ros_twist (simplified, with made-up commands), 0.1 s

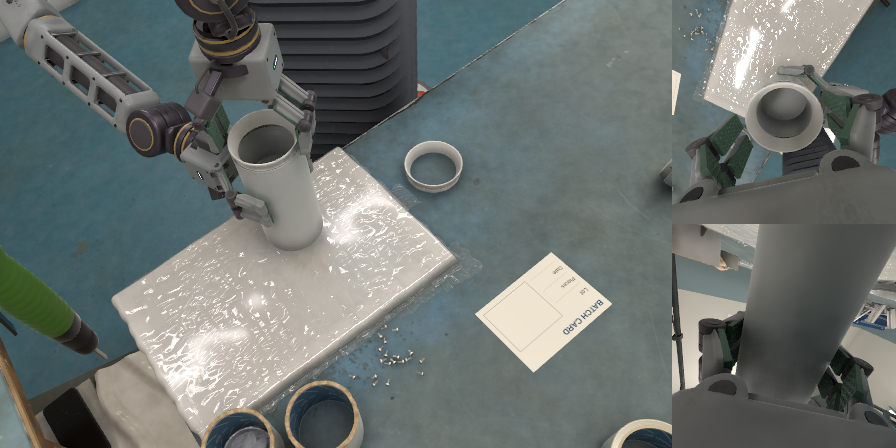R 596 27 112, 41 91 1, -91 41 1, 89. L 592 20 209, 0 0 -100, 1 -100 0, 99. Camera 1044 241 742, -52 -18 -84, -14 98 -12

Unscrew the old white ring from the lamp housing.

right_twist: {linear: {x: 0.000, y: 0.000, z: 0.000}, angular: {x: 0.00, y: 0.00, z: 0.00}}
right_gripper: {position: 0.079}
left_twist: {linear: {x: 0.002, y: 0.001, z: -0.004}, angular: {x: -0.04, y: 0.00, z: -1.56}}
left_gripper: {position: 0.099}
